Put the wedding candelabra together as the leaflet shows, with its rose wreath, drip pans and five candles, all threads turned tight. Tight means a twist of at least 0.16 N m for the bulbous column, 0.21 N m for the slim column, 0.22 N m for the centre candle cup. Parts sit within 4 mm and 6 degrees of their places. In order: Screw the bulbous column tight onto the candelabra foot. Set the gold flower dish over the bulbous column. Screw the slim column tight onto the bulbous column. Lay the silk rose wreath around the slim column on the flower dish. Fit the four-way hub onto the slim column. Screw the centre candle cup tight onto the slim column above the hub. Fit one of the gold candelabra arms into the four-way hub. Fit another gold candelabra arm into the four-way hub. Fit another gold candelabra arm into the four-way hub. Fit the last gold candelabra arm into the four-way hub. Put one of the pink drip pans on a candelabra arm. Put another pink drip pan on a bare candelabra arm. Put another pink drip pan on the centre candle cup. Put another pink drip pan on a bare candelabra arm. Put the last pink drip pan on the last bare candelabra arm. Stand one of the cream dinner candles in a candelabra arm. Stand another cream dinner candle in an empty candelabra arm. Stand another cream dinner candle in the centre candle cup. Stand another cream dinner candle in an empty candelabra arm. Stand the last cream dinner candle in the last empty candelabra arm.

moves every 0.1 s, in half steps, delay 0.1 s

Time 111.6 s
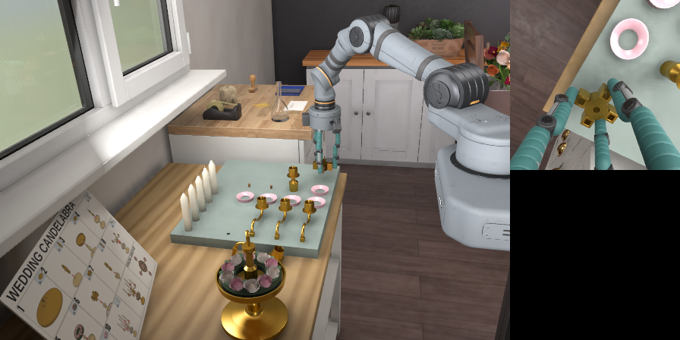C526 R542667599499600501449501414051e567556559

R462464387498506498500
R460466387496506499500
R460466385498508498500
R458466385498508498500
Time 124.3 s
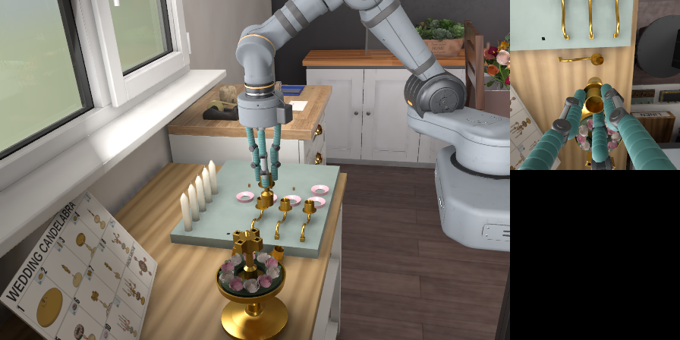C526 R495622491500600500589500545027e548522496

R474458387500476500500
R474458387500474500500
R474458389498474500500
R476464399498478500500
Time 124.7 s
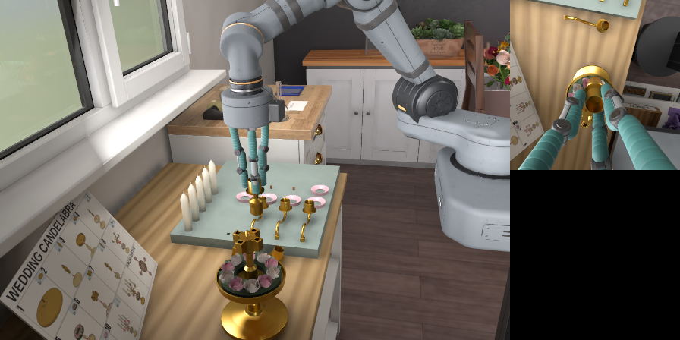C526 R489612466500600500579500562027e544521482

R480474412500482500500
R487496443500488500500
R494514473498492500500
R497514492
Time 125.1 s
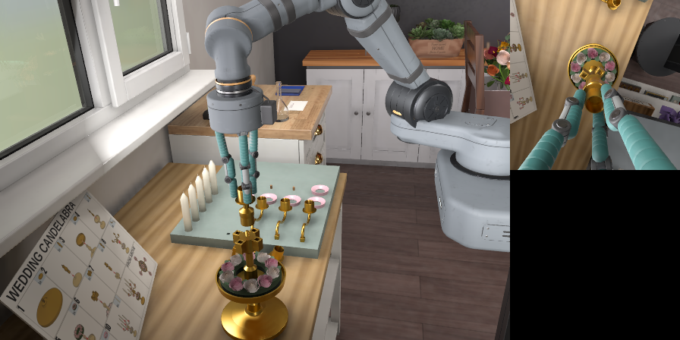C526 R485609450500600501571499571027e539522471

R500506500
hold
hold
hold
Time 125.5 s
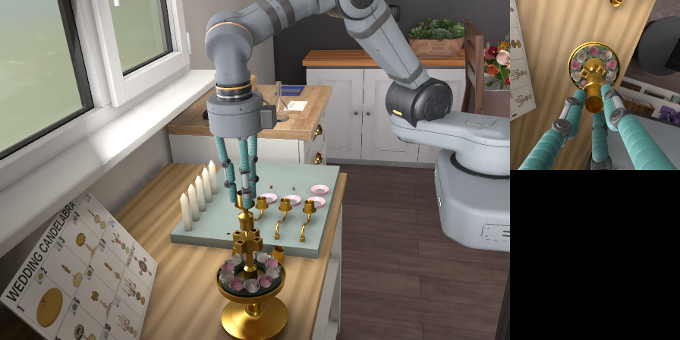C526 R485610449500600499570500571027e538523471

R500504500
R500508500
R500508500500500502500
R500508500
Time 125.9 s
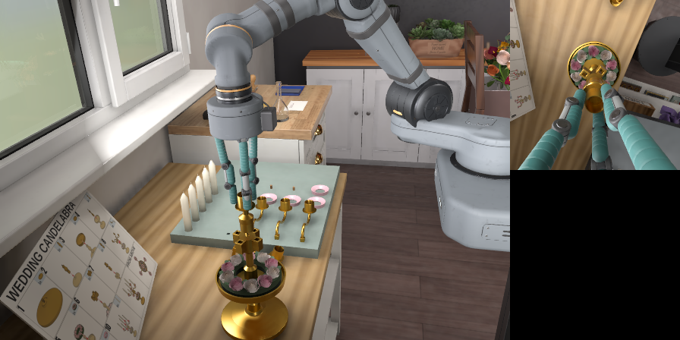C526 R485612449500600500570500571027e538523471

R502508500
R500508500
R500508500
R500508500
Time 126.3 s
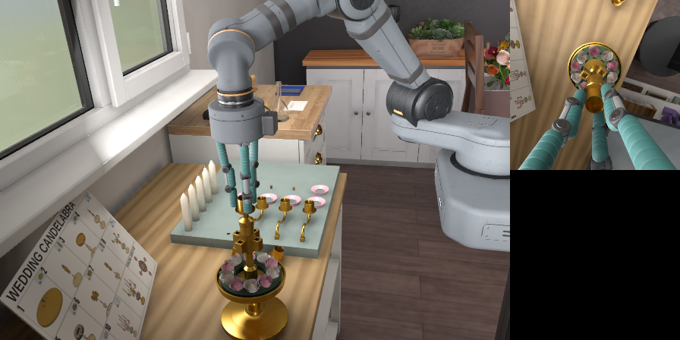C526 R485614449499600500570501571027e538523471

hold
R500502500
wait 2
R500502500500508500504
R500502500500522500500
